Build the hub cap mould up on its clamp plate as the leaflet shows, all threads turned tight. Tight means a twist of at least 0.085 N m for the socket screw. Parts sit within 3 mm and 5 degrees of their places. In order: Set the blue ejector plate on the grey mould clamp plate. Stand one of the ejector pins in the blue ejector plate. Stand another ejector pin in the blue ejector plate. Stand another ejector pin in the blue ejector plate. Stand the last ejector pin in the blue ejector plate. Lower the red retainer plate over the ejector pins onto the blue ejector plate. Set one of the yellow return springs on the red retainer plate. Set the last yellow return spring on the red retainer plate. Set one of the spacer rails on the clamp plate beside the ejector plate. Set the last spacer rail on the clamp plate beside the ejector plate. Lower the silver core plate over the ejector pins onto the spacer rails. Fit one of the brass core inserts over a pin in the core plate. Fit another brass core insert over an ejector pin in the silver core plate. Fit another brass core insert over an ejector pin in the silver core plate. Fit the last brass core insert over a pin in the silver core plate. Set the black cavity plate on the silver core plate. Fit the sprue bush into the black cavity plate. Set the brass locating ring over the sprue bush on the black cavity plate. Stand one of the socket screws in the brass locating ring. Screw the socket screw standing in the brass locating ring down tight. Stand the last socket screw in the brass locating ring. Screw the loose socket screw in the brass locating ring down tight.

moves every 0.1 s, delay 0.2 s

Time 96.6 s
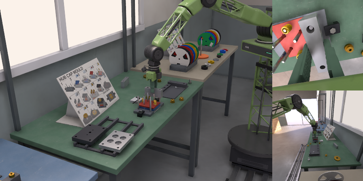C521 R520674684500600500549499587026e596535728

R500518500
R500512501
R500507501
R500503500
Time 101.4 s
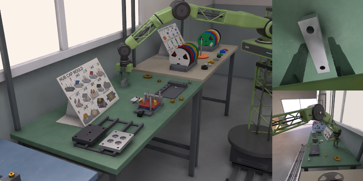C521 R473688770500600500596500471044e568561784

R500499500
hold
hold
hold
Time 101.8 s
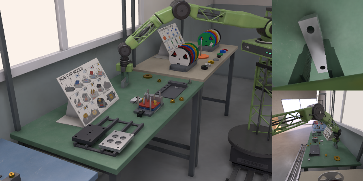C521 R473688770499600500596501471026e568560784

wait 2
R501485495501496500500
R503470488500492500500
R508463474500488500500
R511468461500485500500
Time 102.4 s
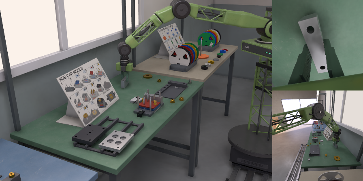C521 R473684769500600500597500475026e569559784

R513475451500483500500
R515479449500482500500
R514483449500482500500
R514485448500483499500
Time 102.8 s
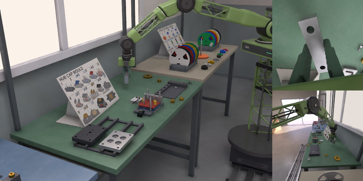C521 R477673754499600500600501494026e573548775

R515486447500483500500
R515488447500483500500
R515489447500483500500
R514491447500483500500
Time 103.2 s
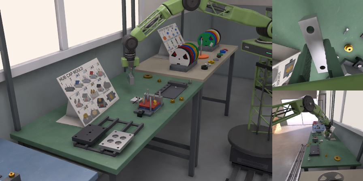C521 R485666728499600500597501524026e579543761

R515491447499482500500
R515492447499482500500
R515492447500483500500
R515493447500483500500
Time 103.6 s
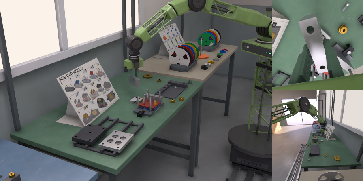C521 R491662705500600500587501549026e584543747

R515494446500483500500
R515494446500483500500
R515495446500482500500
R515498448499483500500
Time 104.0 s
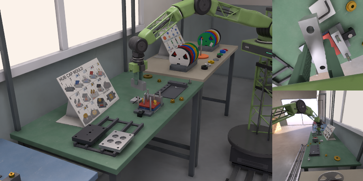C521 R497660682500600500572500570026e589546733

R513502453499485500500
R511503461500487500500
R507502477500492500500
R502500492
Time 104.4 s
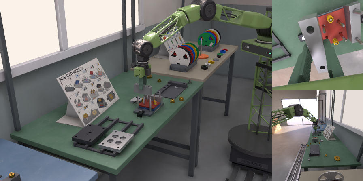C521 R504659660500600499553501585026e594553720

hold
hold
hold
hold
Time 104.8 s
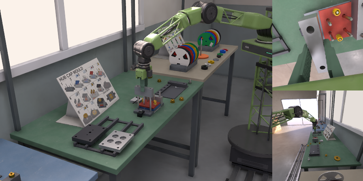C521 R505660657500600499549501587026e595557717

R501503500
R501507499
R501508499
R500508500
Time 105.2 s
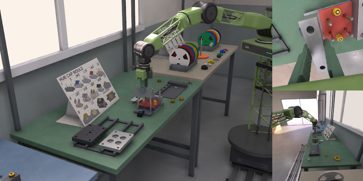C521 R505661657500600499549501587026e595557717

R500512500
R500517500500500499500
R500520500
R500520500
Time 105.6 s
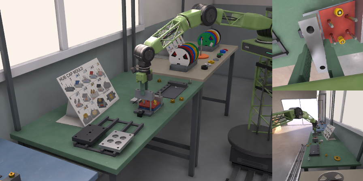C521 R505666656500600499549500587026e595560716

R500521500
R500522500
R500520500
R500518500
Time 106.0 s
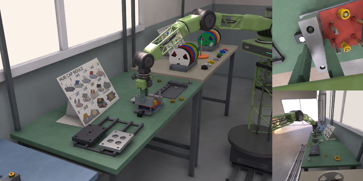C521 R505676656501600499549500587026e593567716

R500513500
R500507500
R501502500
hold
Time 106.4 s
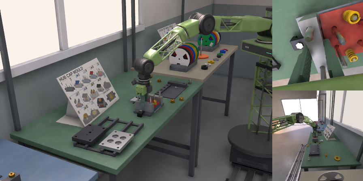C521 R505683656501600499549500587026e593573715

hold
R500499500
hold
R500500500500500500510
R500500500500500500507
hold
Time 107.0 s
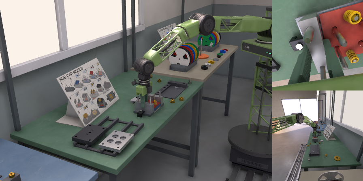C521 R505684656501600499549500587026e593574715

hold
R500492500
R500477500
R500465500
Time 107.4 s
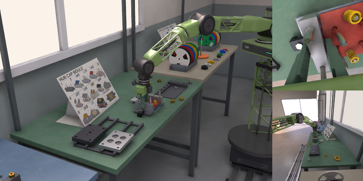C521 R505684656501600499549500587033e593574715

R500462500
R500472500
R500486500
hold
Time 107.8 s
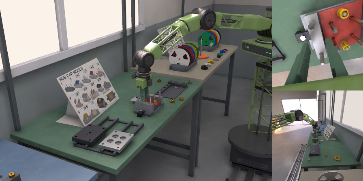C521 R505671656501600499549500587033e594565716

R500501500
hold
B502502501
B509507503
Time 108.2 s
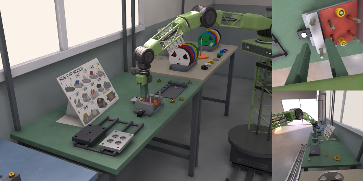C521 R505668656501600499549500587033e594562716

B518513507
B528519510
B536524513
B543528516
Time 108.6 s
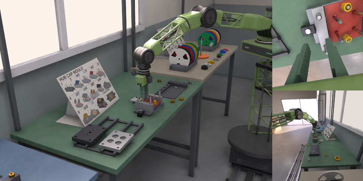C521 R504668650501600499548500588033e593562711

B549531518
B553534519
B556535520
B557533520
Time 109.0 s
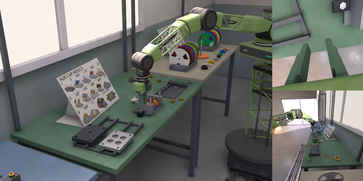C521 R502668620501600499544500590033e587562685

B556531520
B552529518
B548526517
B542522515
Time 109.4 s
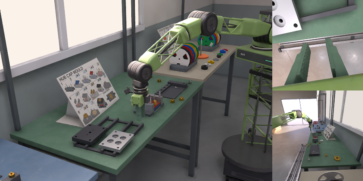C521 R498668582501600500538500592033e580563651

B534517512
B524512508
B514507505
hold
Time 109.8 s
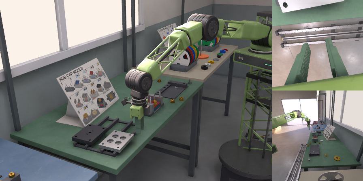C521 R497668553501600500534500594033e575563626

hold
hold
hold
hold
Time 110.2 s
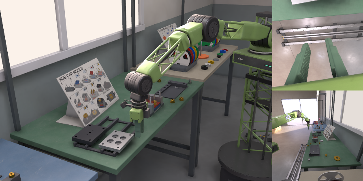C521 R497668548501600500533500594033e575563622

hold
R496500499494507506530
R492501498488515511500
R491498499485518513500
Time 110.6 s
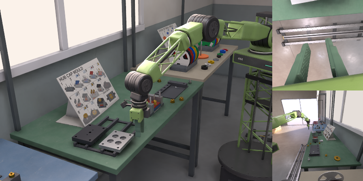C521 R497668548501600500533500594033e575562622

R490501497483518514500
R490501497482517514500
R491499498480515513500
R491500497480513513500
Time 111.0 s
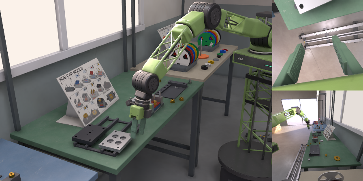C521 R493669547481596481553526581063e577546625

R493501498483510511500
R496499498489505508500
R498499498493501506500
R499500498494500506500
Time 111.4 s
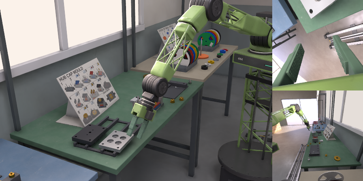C521 R489669546458583462559556558063e578539628

R497501499495501506500
R496500501495502506500
R497500500495502505500
R498500499495501505500
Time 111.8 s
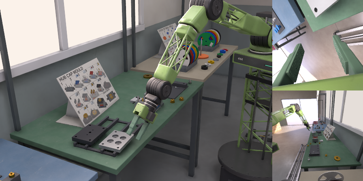C521 R488668545451575455554567551063e579538628

R497500499495501506500
R497501500494506507500
R496501501493511507500
R495501502492513508500
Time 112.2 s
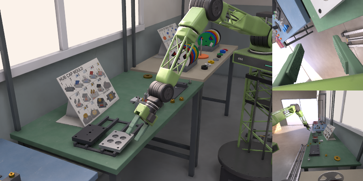C521 R487668545445568451550574546063e578539628

R494502503493514509500
R493502504495517510500
R494502505496519511500
R495502506497521512500
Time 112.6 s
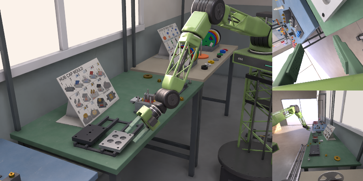C521 R485669546428554456547584527063e581543623

R495503508499523513500
R496503507501526513500
R497503509501528512500
R499503509501530510500
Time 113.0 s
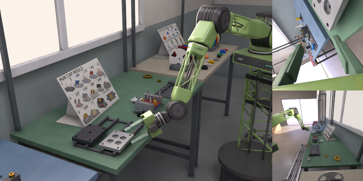C521 R482670549410539479537592510063e586553614

R500504509500531507500
R502505508498530505500
R503505507497526503500
R503503504498515501500
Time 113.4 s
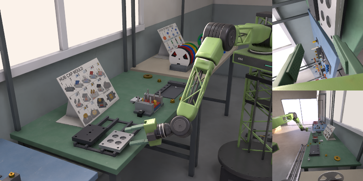C521 R481671553405526520526597498063e592572604

hold
R499499501500501501500
hold
hold
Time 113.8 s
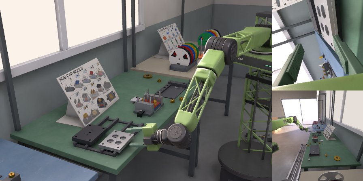C521 R483672555412525541522597489063e593585601

R496508502
R491518504
R486520506
R485511506500499500500
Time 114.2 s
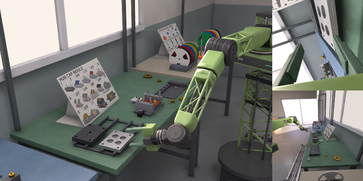C521 R482674555412524542522597489063e593588601

R487506505
R489504504
R491503504
R491503505500500500460
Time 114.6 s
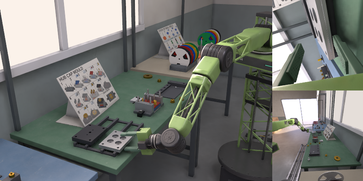C521 R476680558412524541522597490063e589595603

R493502503500500500460
R496501502500500500460
R498498501500500500460
R498498501500500500463
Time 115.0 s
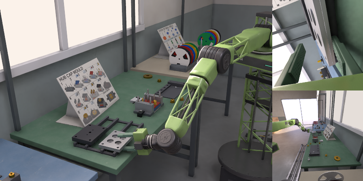C521 R472681559412524541522597490050e587598605

hold
hold
hold
hold
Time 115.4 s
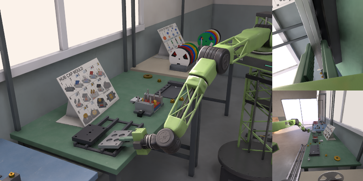C521 R471681560412524541522597490016e587598605

hold
hold
R501499501
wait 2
R500500500
R500498500
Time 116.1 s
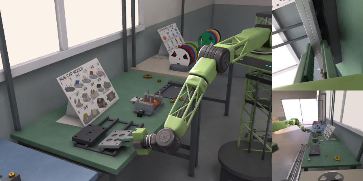C521 R471681560412525541522597489016e587597605

R501486501
R502473505500501501500
R509466520502502503500
R515470535504503504500
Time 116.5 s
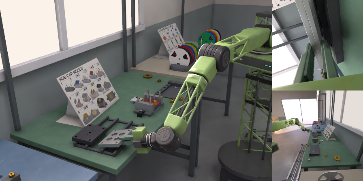C521 R472678560412525541522597489016e587595605

R519475545504503504500
R520480548504504503500
R520486550504504503500
R520488550504503504500
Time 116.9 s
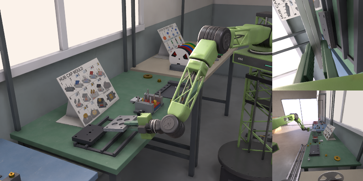C521 R478666576413520545518598492016e586574608

R520489550504502505500
R521490550504502504500
R521492550503502504500
R521492550503501504500
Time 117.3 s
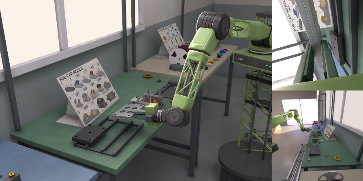C521 R487661597414513548513599495016e585558613

R520493551503501504500
R520494550503501504500
R521495550502501504500
R521497550502500504500
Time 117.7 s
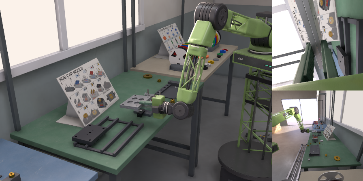C521 R496659618414508550508600498016e583548619

R520497550502500504500
R520499550502500503500
R521500550501500503500
R520502548501499503500
